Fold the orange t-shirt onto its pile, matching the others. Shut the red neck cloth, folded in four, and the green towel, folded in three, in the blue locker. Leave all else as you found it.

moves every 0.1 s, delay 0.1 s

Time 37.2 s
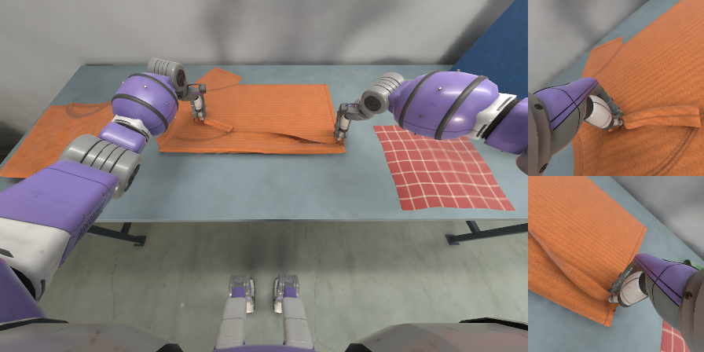C562 R568621356501598478499522598000t515538625i522552626m505552625r487551622e605542283 L442621381500599485501485401000t514460625i520447626m505448625r487450622e430567290 E500562

R500501506509500500500t500478500i499522500m500517500r500522500 L500500506506500500500t502524500i502477499m500483500r500481500
R500501506509500500500t500477501i499522499m500516501r501511499 L500500506506500500500t501525501i501479499m500483500r501491499
R500500506509500500500t500491499i500509499m500508500r501505499 L500500506506500500500t500510500i500492499m500492500r501494499
R500500505508500501500i500502499 L500500506506500500500t500502500i500499500
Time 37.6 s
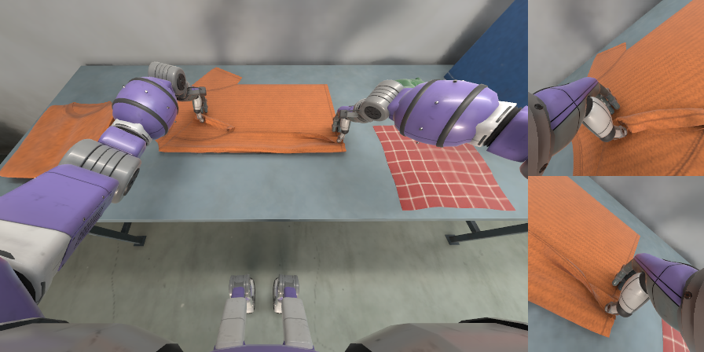C562 R568621360501600491499509600042t515518625i521575625m504573625r487574622e606543281 L442621384500600494501494400042t515483624i521424625m504427625r487429622e429568289 E500562

R500500504507500501500t500502500 L500500505505500500500t500498500
R499500503505500500500 L500500504503500500500
hold
R500501501501500500500
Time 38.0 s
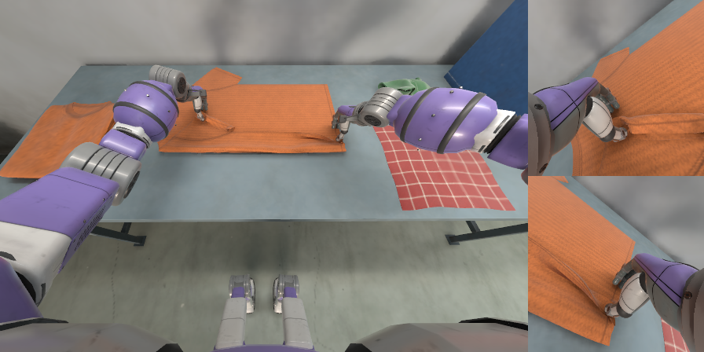C562 R568621361500600499499501600042t515518624i521576625m504575625r488576622e607545279 L442621386500600499501499400042t515482624i521425625m504425625r488425622e429569288 E500562

hold
hold
hold
R500499503501500500500 L502500503503500500500
R500499507503500500500 L504499507507500500500
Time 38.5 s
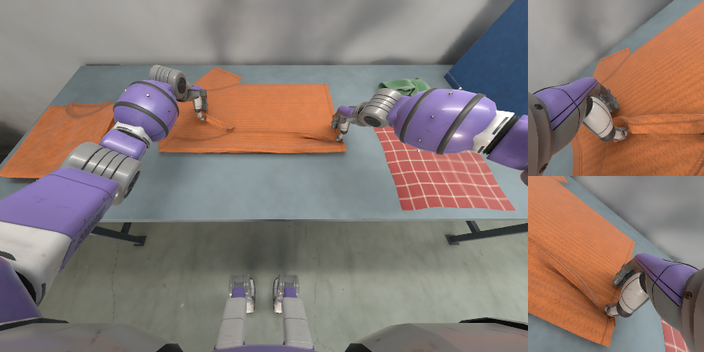C562 R568621362500600500499500600042t516519624i521575625m504575625r488576622e607545279 L442621386500600499501499400042t515482624i521425625m504425625r488425622e429569288 E500562

R500500511505500500500 L505499512510500500500
R499500514507500500500 L505498515513500500500
R499500515508500500500i500500501 L506498516514500500500
R500499515507500500500e496503503 L507499516514500500500
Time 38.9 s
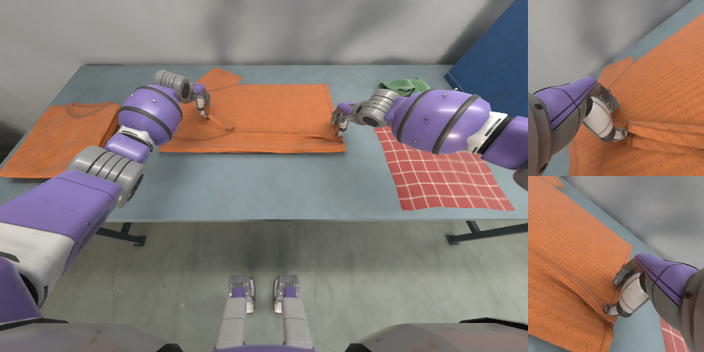C562 R568621366500600507499493600042t516519624i521575625m504575625r488576622e606547279 L444621391500599513501513401042t515482624i521425625m504425625r488425622e430571287 E500562

R500499515507501500500e495503505 L507499517513500500500
R499499516506500500500 L506499518511500500500
R500500516506500500500 L507498520510500500500
R500499516506500500500 L507498519510500500500
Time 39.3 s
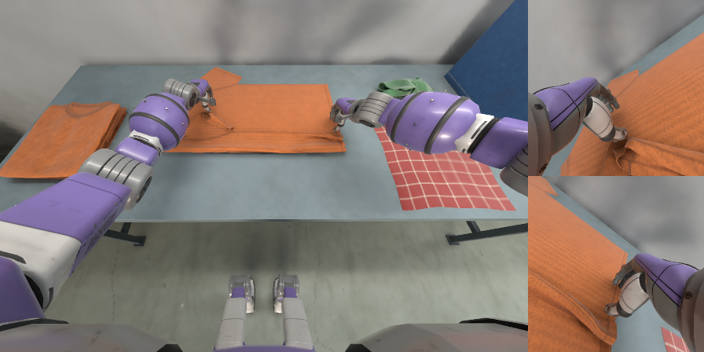C562 R568621373500599517499483599042t515519624i521576626m504575625r488576622e604548281 L447620399500595532501532405042t515482624i521425625m504425625r488425622e434572288 E500562

R499499515506500500500 L505498516510499500500
R500498514505500500500 L503498512508499500500
R500496513503500500500 L502496509505500501500
R500493512 L501492508
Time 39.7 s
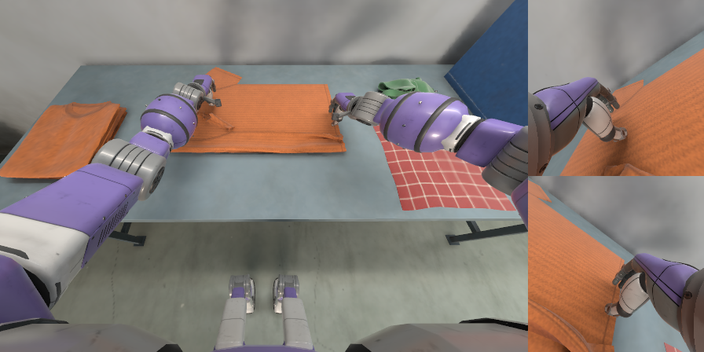C562 R568620380500597525499475597042t515519624i521576626m504575625r488576622e601551283 L449619407500590544501544410042t515482624i521425625m504425625r488425622e440570291 E500562

R499489511 L500489507
R500487511 L500486507
R500484511 L500483505
R500481510 L499480504
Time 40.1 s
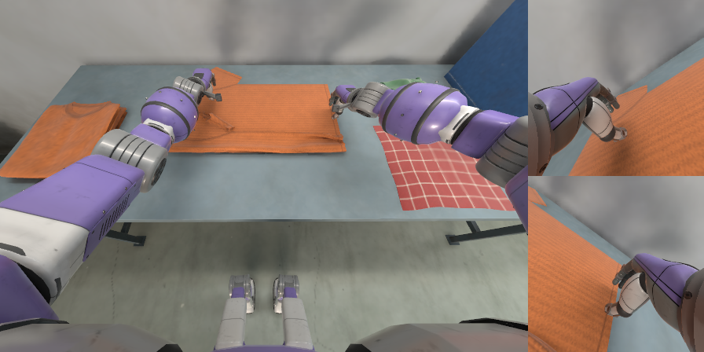C562 R568616385500597526499474597042t515519624i521576626m504575625r488576622e599549286 L450614410500589546501546411042t515482624i521425625m504425625r488425622e442566294 E500562

R500478509 L499477504
R500479507 L500477503e491494501
R500481506 L501480502e491495500
R500486504 L500486500e494497500
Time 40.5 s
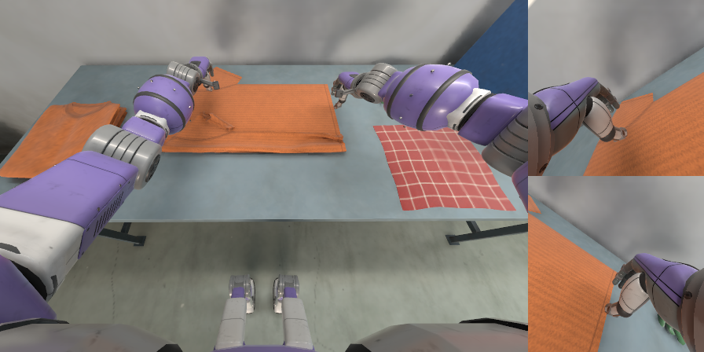C562 R568607389500597526499474597042t515519624i521576626m504575625r488576622e598545288 L450604412499589546501546411042t515482624i521425625m504425625r488425622e439565295 E500562

R500492502 L500492500e497499499
Le499500500
hold
R500500500
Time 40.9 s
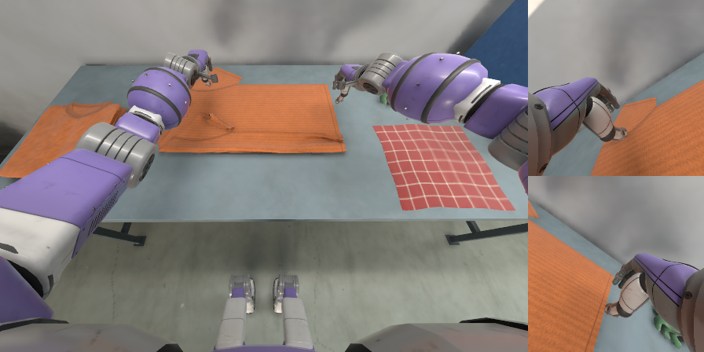C562 R568603390500597526499474597042t515519624i521576626m504575625r488576622e598543289 L449601412499589546501546411042t515482624i521425625m504425625r488425622e437564295 E500562

R500500498 L500500498
R501501490501500500500 L501500490500502500500
R502501481e515499486 L502501480499505500500
R502502470502500500500e521499480 L503503468498507500500
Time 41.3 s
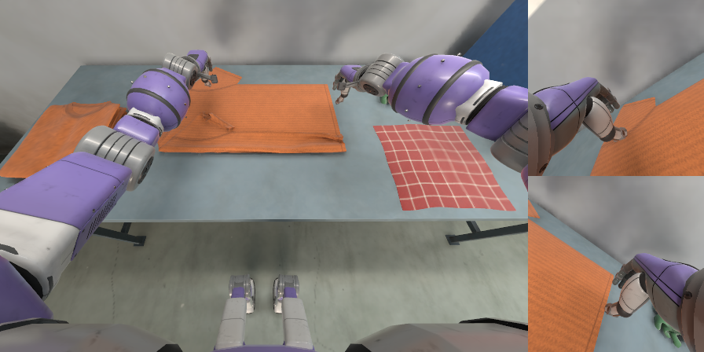C562 R568603388500597526499474597042t515519624i521576626m504575625r488576622e600543287 L450600410500589546500546411042t515482624i521425625m504425625r488425622e435566293 E500562

R502503463502500500500 L504504461498509500500
R502505463502500501500 L504508460497511500500
R502506466503500501500 L503509463497511500500
R502509470503500500500 L502511467497511500500
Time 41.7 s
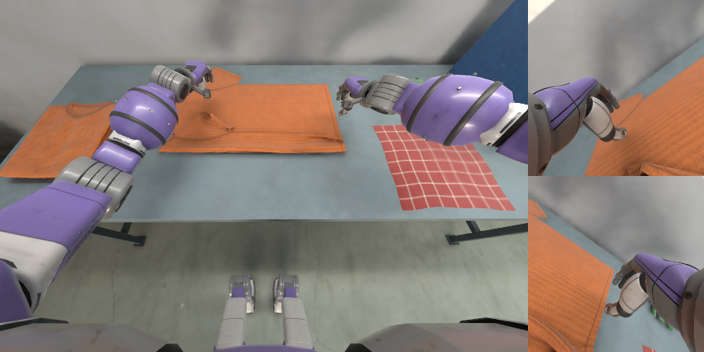C562 R569604375500596529500471596042t515519624i521576626m504575625r488576622e609544277 L451602395505590543488543411042t515482624i521425625m504425625r488425622e423573282 E500562

R502510474502499500500 L501512472497511500500
R501511479502499500500 L498514477496511500500
R500513483502500500500 L497516481497510500500
R500520486 L496522485498506500500
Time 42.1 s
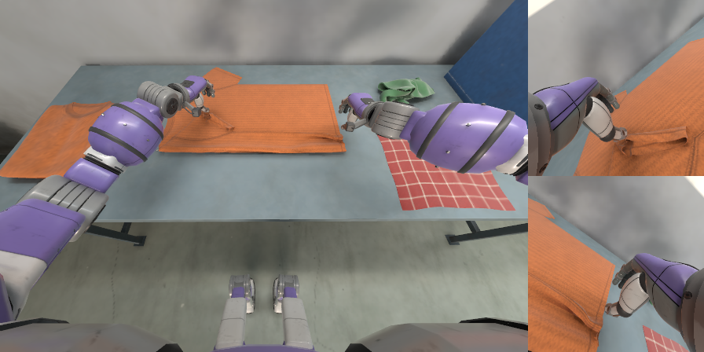C562 R569608363500594533499467594042t515519624i521576626m504575625r488576622e615546268 L452607382511592538474539412042t515482624i521425625m504425625r488425622e413574274 E500562

R500525490 L496526488
R500525493e497509499 L496525492
R500521496 L496521495
R500511499 L498511498
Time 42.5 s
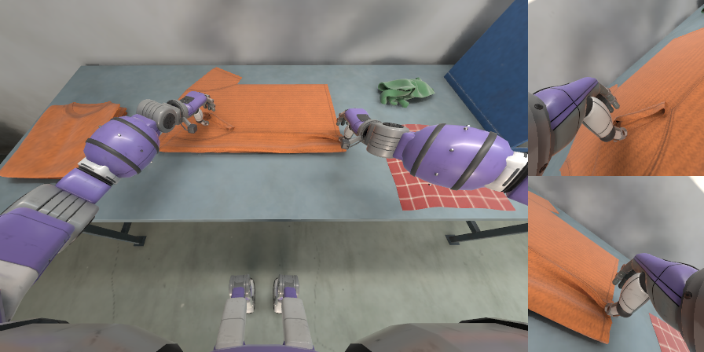C562 R570618358500594534499466594042t515519624i521576626m504575625r488576622e614551266 L450617377512593536469538413042t515482624i521425625m504425625r488425622e410575269 E500562

hold
R500500500
hold
L500500501
R500501502 L502500504
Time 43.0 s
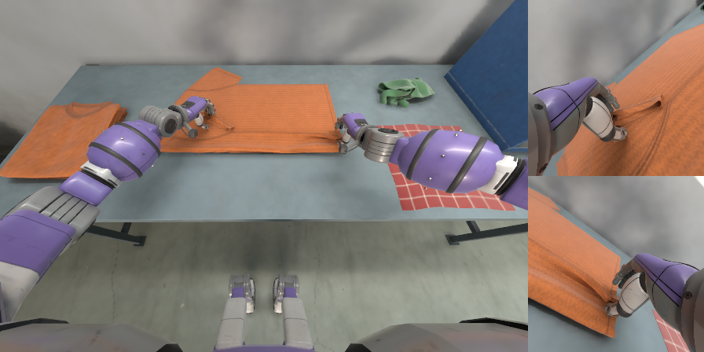C562 R570621358500594534499466594042t515519624i521576626m504575625r488576622e614552266 L450620376513593536469538413042t515482624i521425625m504425625r488425622e410575269 E500562

R500500505 L504500507
R500500509 L506500510
R500500511 L508500513
R500500511 L509500515
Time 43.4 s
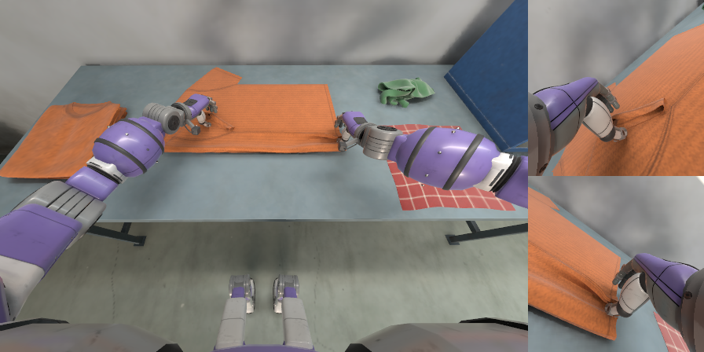C562 R570621361500594534499466594042t515519624i521576626m504575625r488576622e613552267 L452620380513593536469538413042t515482624i521425625m504425625r488425622e412575271 E500562

R500500511 L508500515
R500500511 L508500515
R500500511 L508500515
R500500511 L508500514
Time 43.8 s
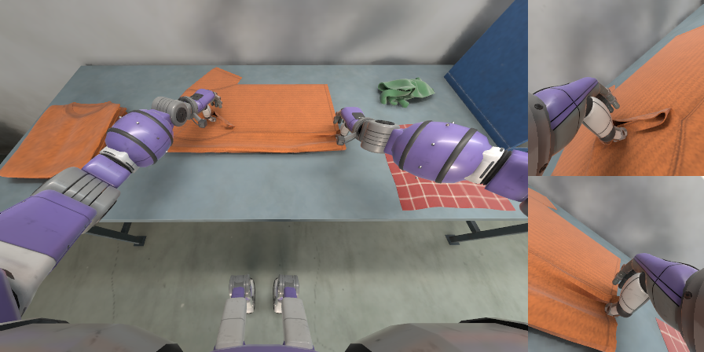C562 R570621365500594534499466594042t515519624i521576626m504575625r488576622e611553270 L455620386513593535469538413042t515482624i521425625m504425625r488425622e418574278 E500562

R499500512 L509500514
R500500512 L509500515501500500500
R500500513 L509500516502500500500
R500500513 L510499516502500499500
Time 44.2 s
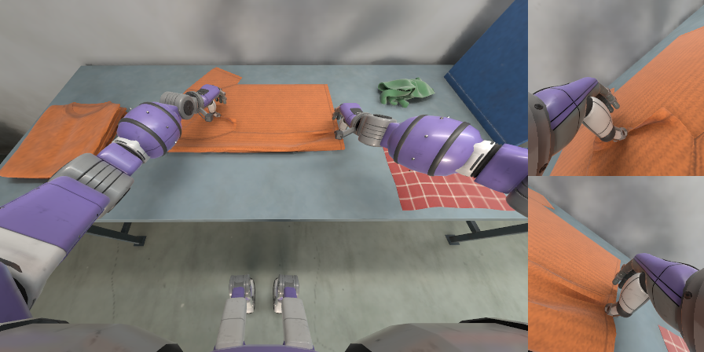C562 R569621371500594534499466594042t515519624i521576626m504575625r488576622e608553273 L459620393513592536469538413042t515482624i521425625m504425625r488425622e424572284 E500562

R500499512 L510499515502500499500
R500499511 L509499514
R500499511e494497509 L508499514502500500500
R500500510 L506499512
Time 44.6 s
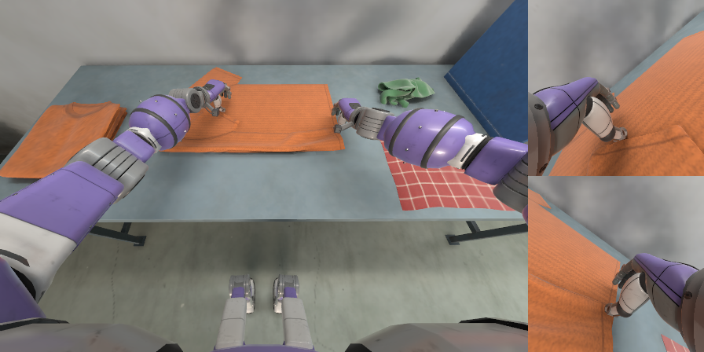C562 R569621376500594534499466594042t515519624i521576626m504575625r488576622e605554277 L463620399514591539469541414042t515481624i521425625m504425625r488425622e431568290 E500562

R500498510 L504498511
R500496509 L504495510
R500492508 L504491509
R500487508 L503487509
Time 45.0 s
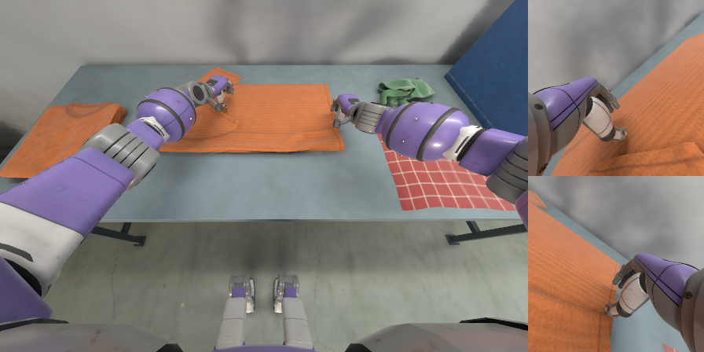C562 R569619380500594534499466594042t515519624i521576626m504575625r488576622e603553280 L465618404514591539469542415042t515481624i521425625m504425625r488425622e438565294 E500562

R500484507 L502485508
R500481507 L502482507
R500481506 L501481506
R500483505 L500483504
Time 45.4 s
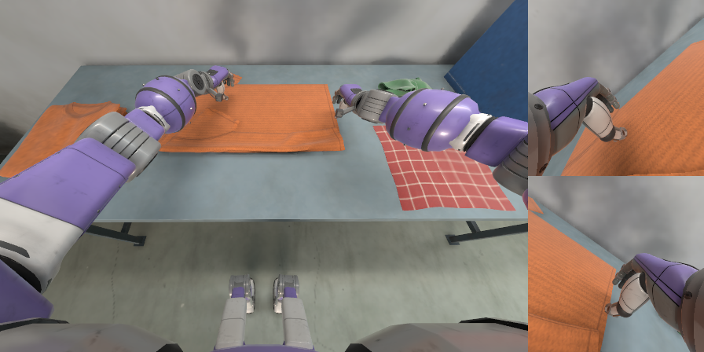C562 R569612383500594534499466594042t515519624i521576626m504575625r488576622e603549282 L466611407514591539469542414042t515481624i521425625m504425625r488425622e440561297 E500562

R500487503 L500489502
R500494501 L500494501
hold
hold
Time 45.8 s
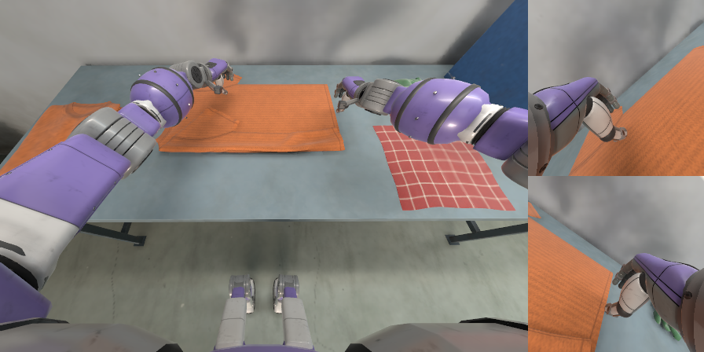C562 R569608384500594534499466594042t515519624i521576626m504575625r488576622e604546282 L466607408514591539469542414042t515481624i521425625m504425625r488425622e438559298 E500562

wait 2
L499500499 B501500500
R499500499 L498500497 B502500499
R498500498500499500500 L498501496 B503501498
R498500496 L498501495500499499500e489502496 B504501497
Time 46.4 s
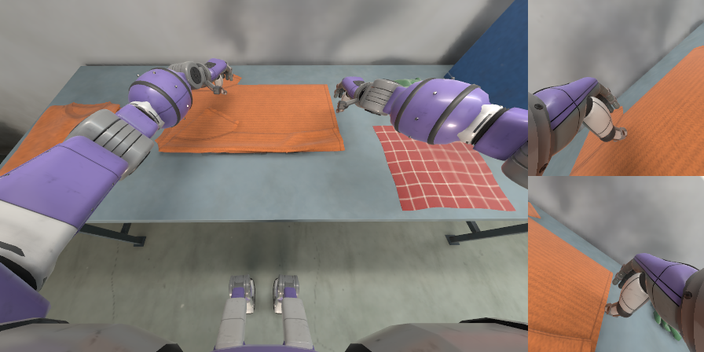C562 R569608384500594534499466594042t515519624i521576626m504575625r488576622e604546282 L466607407514591540469542414042t515481624i521425625m504425625r488425622e437559297 E500562

R498500495 L497500494 B506501497
R498500495 L497500493 B507501497
R497500495500499500500 L497501492 B508501497
R496500494 L496500491500499500500 B508502496
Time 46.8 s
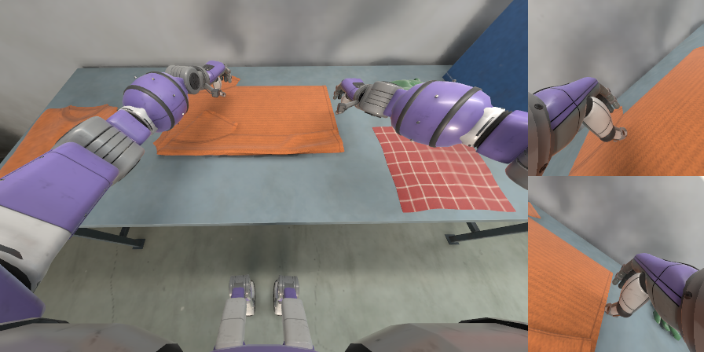C562 R568608382499594534498466594042t515519624i521576626m504575625r488576622e605546281 L465607404514591540471542414042t515481624i521425625m504425625r488425622e432561294 E500562

R497500493500499500500e503497498 L495500489 B509502495
R496500492 L495500488500499500500 B510502494
R496500492500499500500 L495500487500499500500 B511502494
R495501491500498500500 L495501487500499500500 B512502494
